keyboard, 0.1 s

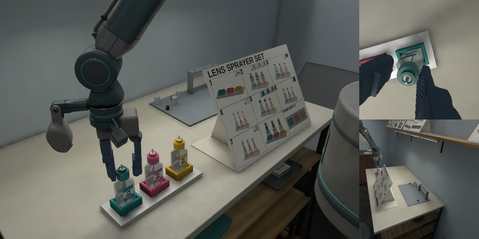R -145 418 523, 1 100 1, -98 1 -20, 37. Base. Camera 532, 0 48 88, 100 1 0

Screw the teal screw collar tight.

> d2 s3 q12
